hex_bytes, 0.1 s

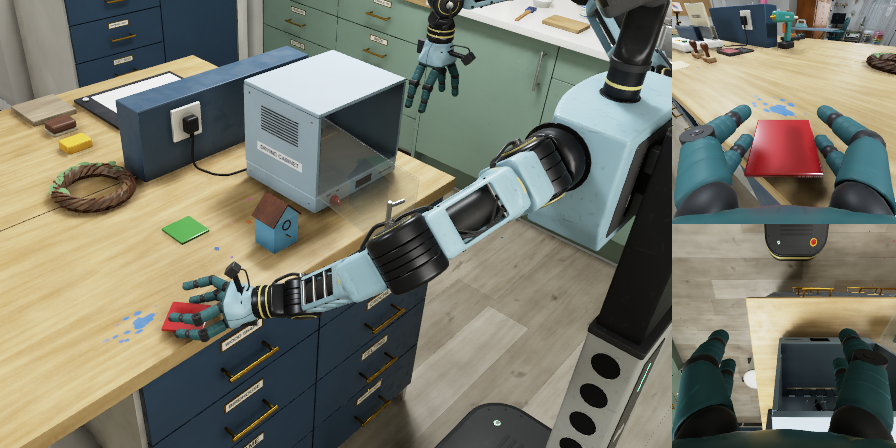R 258 640 1438, 2 100 -1, -67 0 -74, 112, tips 19 -66 131, 19 66 131, -19 66 131, -19 -66 131. L -227 849 920, -97 25 9, 9 0 100, 68, tips 19 42 131, 19 -42 131, -19 -44 131, -19 44 131. Camera 889, 3 57 82, 100 -5 0

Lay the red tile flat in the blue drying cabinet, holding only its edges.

80080080080080080000080080080080080080080080080080080080080080080080080080062E80080080080080080080080D800800800800
